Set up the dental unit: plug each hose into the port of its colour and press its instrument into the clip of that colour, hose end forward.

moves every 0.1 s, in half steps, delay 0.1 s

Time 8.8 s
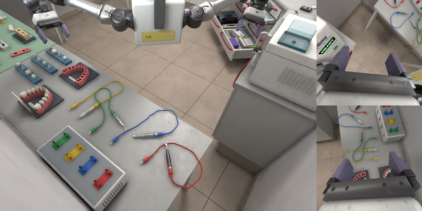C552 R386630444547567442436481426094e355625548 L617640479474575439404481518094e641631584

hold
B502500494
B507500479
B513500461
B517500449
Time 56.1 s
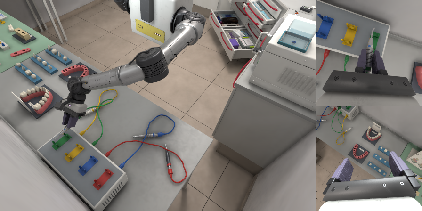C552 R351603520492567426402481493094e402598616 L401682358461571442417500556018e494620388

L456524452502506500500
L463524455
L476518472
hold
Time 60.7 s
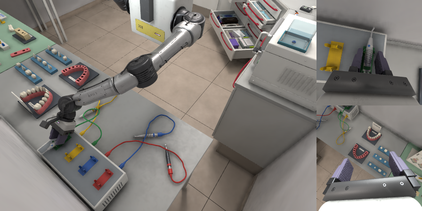C552 R351603520492567426402481493094e402598616 L393689351458571444420500560034e489625391

L534480595500510502516
L533502613498512502500
L533512615498512502500
L531516613498514502500
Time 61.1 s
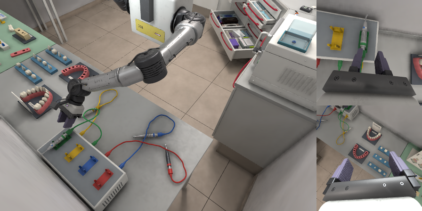C552 R351603520493566426402481493094e402598616 L399684367454570446424500565034e495619387

L532518611498514502500
L532528611498514502500e493506503
L530542609498514502500
L527556600500512502500
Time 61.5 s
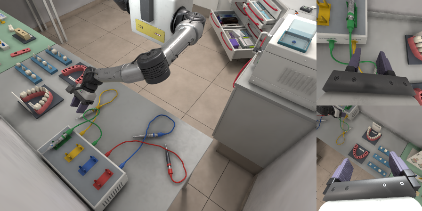C552 R351603520493567426402481493094e402598616 L406689393447568450431500573050e496620386

L525570590500512502500
L522574575498512502500
L516568558498510502500
L508542534500506502500
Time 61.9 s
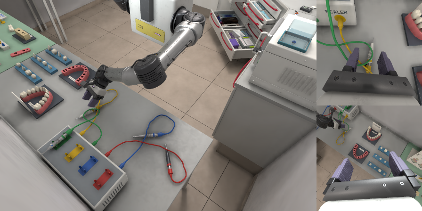C552 R351603520492567426402481493094e402598616 L411703410442567453438500578050e492631388

L502516513
hold
hold
L487504502500500500476
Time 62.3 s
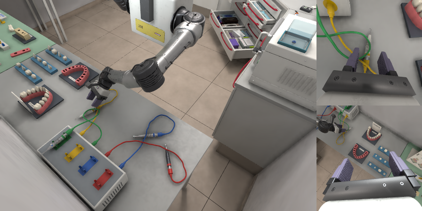C552 R351603520492567426402481493094e402598616 L412707413441566454439500579050e492633389

L470508507
L458512511
L452516510
L454524506
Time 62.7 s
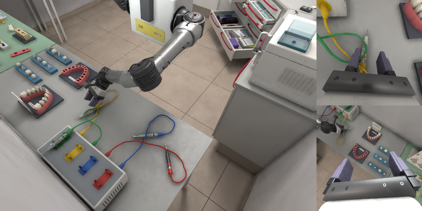C552 R351603520492567426402481493094e402598616 L406709415441566454439500579034e487636393

L461530501
L474534498
L487532494
L502516486
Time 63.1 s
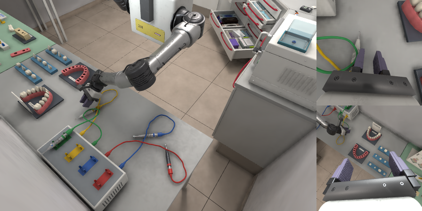C552 R351603520492567426402481493094e402598616 L398715415441566454439500579026e483641397

L514498478
L522492469
L524498468e520484481
L521508475e515492486
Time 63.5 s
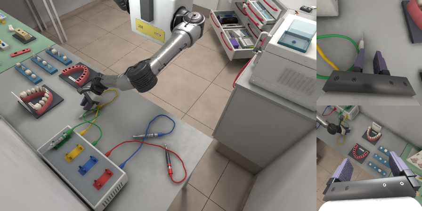C552 R351603520492566426402481493094e402598616 L401716410440566454439500579026e487640394

L513516486e509504493
L507522493e506516499
L503524496e506518501
L502518498
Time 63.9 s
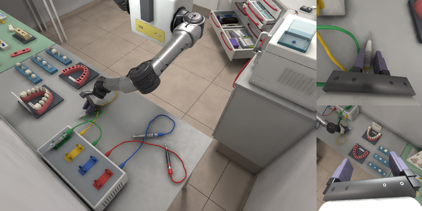C552 R351603520492567426402481493094e402598616 L404719407440566455439500579026e488642393

hold
L500500500
hold
hold
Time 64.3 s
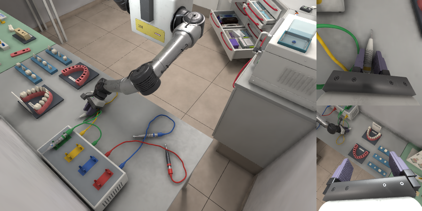C552 R351603520492567426402481493094e402598616 L404721407441566454439500579026e488643393

hold
L500500500500500500474
hold
hold
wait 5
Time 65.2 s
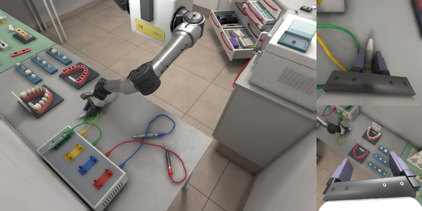C552 R351603520492567426402481493094e402598616 L404721407441566454439500579019e488643393

hold
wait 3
L479498490
L459494479500498500500
L441486467
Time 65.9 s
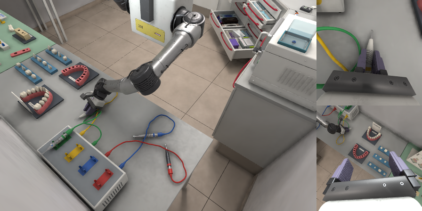C552 R351603520492567426402481493094e402598616 L402721406441566454439500579018e486643394

L440474461497500504500
L463452453498506502500
L493430448500510500500
L508412444500504498500
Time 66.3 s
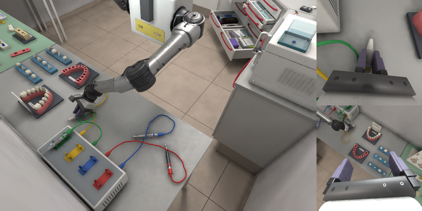C552 R351603520492567426402481493094e402598616 L392715399440565454440500580018e484640396

L509404447500496500500
L507402446500488500500e521426483
L509410437500482502500e520432487
L518426420500482502500
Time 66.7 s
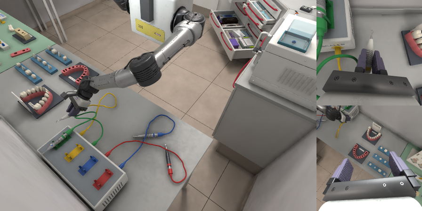C552 R351603520492566426402481493094e402598616 L394696387441566454438500579018e489625390

L530448408500482500500
L541468402500484498500
L545482402500486498500
L548490399500486500500
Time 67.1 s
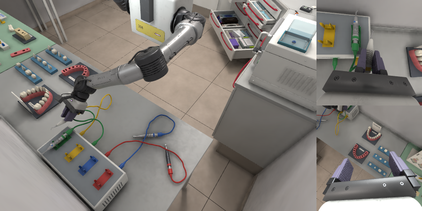C552 R351603520492566426402481493094e402598616 L400684367448566446428500569018e498617385

L548496397500486500500
L540504395500488498500
L530510398500490498500
L513516415500492500500e491516503
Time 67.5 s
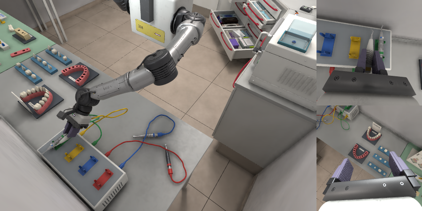C552 R351603520492566426402481493094e402598616 L409683348452566442423500563018e504618382

L498518439e479522506
L491512468500498500500
hold
hold
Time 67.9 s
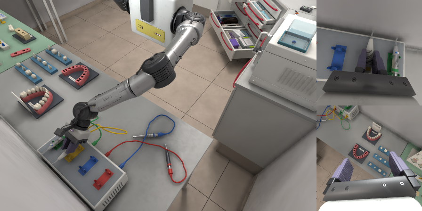C552 R351603520492567426402481493094e402598616 L409687334455566440420500560018e501622383

hold
hold
hold
hold
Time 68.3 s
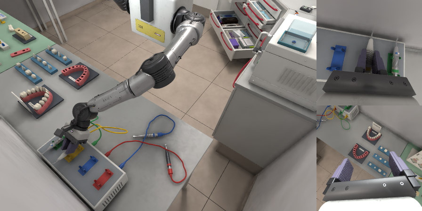C552 R351603520492567426402481493094e402598616 L409687334455566440420500560018e501622383

hold
hold
hold
L500510500
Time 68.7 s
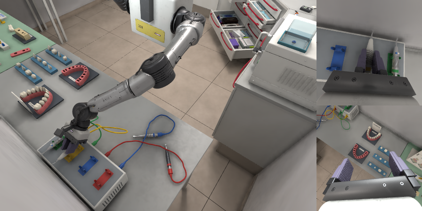C552 R351603520492567426402481493094e402598616 L409687334455566440420500560018e501622383

L498520500e498522500
L498526500e500530498
L500526500e506532499
L504530503e502528498
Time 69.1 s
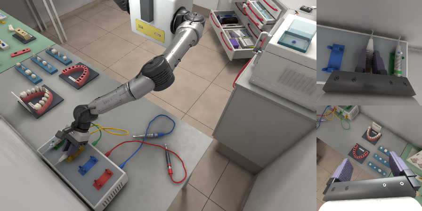C552 R351603520492567426402481493094e402598616 L409691334455566440420500560018e501627383

L505536505e502524500
L503532505e498520502
L505538507e495518503
Le495520503
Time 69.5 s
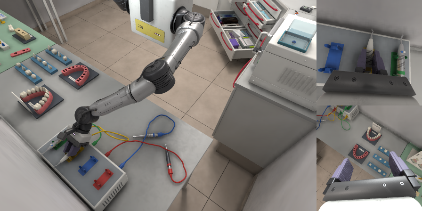C552 R350603520492566426402481493094e402598616 L409693334455566440420500560018e502628383

hold
hold
hold
hold
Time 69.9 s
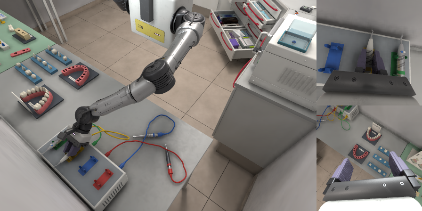C552 R350603520492566426402481493094e402598616 L409693334454566440420500560018e502629383

hold
L502522502
L500506500
L498502500
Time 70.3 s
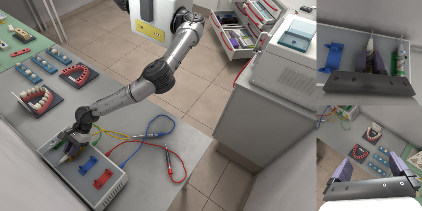C552 R351603520492566426402481493094e402598616 L409693334455566440420500560018e502629383

L498500500502500498516
L498498500
hold
hold
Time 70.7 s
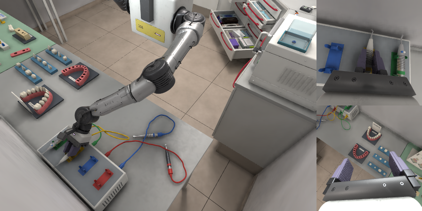C552 R351603520492567426402481493094e402598616 L409693334455566440420500560018e502629383

hold
hold
L502502500
hold
